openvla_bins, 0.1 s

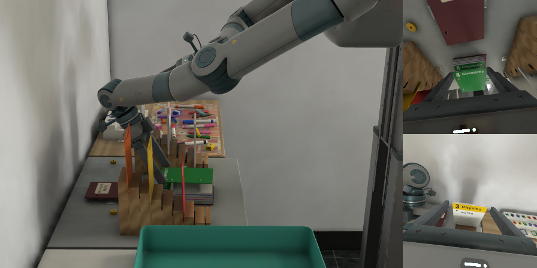R -171 -133 1820, -88 44 16, 0 -34 94, 128. L -109 105 1701, 50 82 28, 4 -34 94, 104. Base. Camera 760, 1 -94 -34

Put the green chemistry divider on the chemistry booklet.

128 128 128 128 128 128 255 129 128 128 128 128 128 191 128 128 128
